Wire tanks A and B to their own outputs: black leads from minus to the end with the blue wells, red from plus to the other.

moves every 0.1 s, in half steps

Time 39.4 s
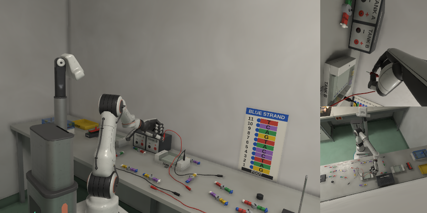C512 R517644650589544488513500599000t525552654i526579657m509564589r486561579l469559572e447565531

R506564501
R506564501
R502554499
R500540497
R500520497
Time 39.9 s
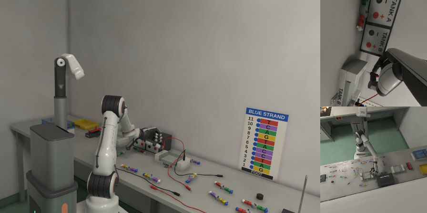C512 R518659650589543488513500599000t525552654i526579657m509564589r486561579l469559572e448567540

R500506497
hold
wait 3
R499498498
hold
R499498498
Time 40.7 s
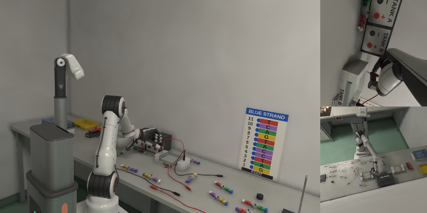C512 R517659651589544488513500599000t525552654i526579657m509564589r486561579l469559572e448568540

hold
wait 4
R500500497
R502504496
R502508496
R502508496
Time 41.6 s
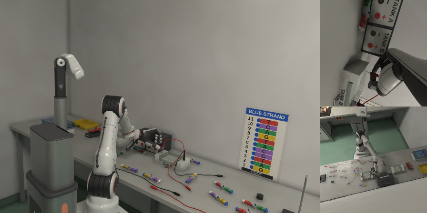C512 R517660650589544488513500599000t525552654i526579657m509564589r486561579l469559572e448568541

R500506497
R502504499
R502504499
R500498497
hold
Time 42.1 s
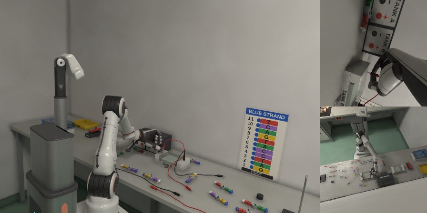C512 R518661650589544488513500599000t524552654i526579657m509564589r486561579l469559572e448568541

hold
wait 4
R500500497
R500502497
hold
R500498497t502507497i502492495
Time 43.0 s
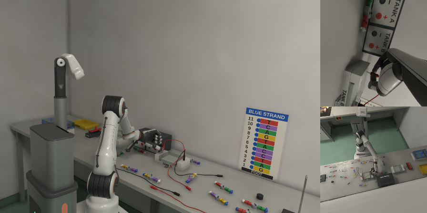C512 R517662650589544488513500599000t524552654i526579657m509564589r486561579l469559572e448568541

Ri502491495
hold
hold
hold
hold
R500496497t501505498i501494496
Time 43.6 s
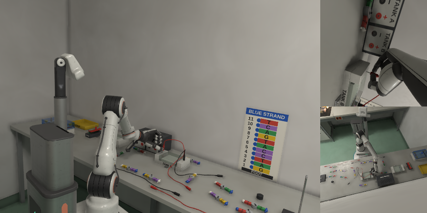C512 R517661650589544488513500599000t525552654i526579657m509564589r486561579l469559572e448568541

R499496496
R496494495
R496494495
R498494497
hold
hold
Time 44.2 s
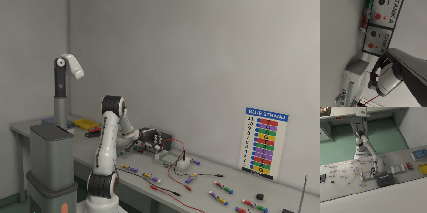C512 R517661650589544488513500599000t525552654i526579657m509564589r486561579l469559572e448568540

hold
R502500496
R502504496
R500506497
R502504499
R500498497i501493496
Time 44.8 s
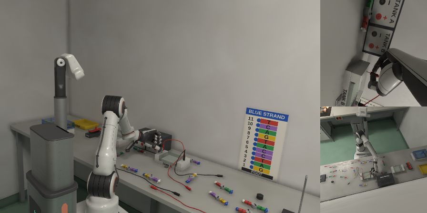C512 R517661650589544488513500599000t525552654i526579657m509564589r486561579l469559572e448568541

Rt501506498i501492496
hold
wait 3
Rt500505498i501494496
R502500499
R502502499
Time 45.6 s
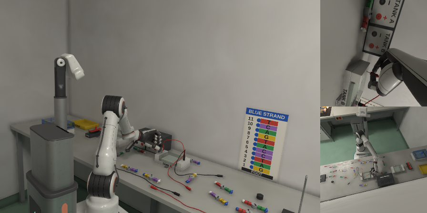C512 R517661650589544488513500599000t525552654i526579657m509564589r486561579l469559572e448568541

R500504497
R500498497t501506498i501492496
Rt502507498
Ri502492495
Rt501507497
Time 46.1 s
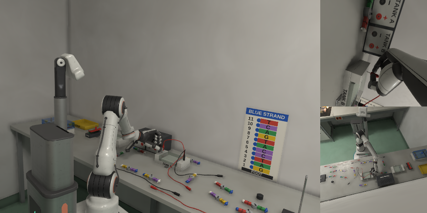C512 R517662650589544488513500599000t525552655i526579657m509564589r486561579l469559572e448568541

hold
hold
Rt501505498i501494496
hold
R499496496
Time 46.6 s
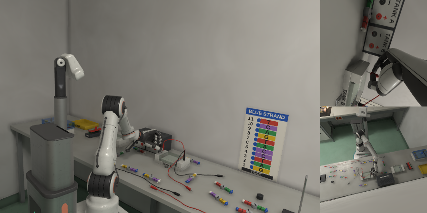C512 R517662650589544488513500599000t525552655i526579657m509564589r486561579l469559572e448568541

R499492496t500505498
R498492497
R498492497
hold
hold
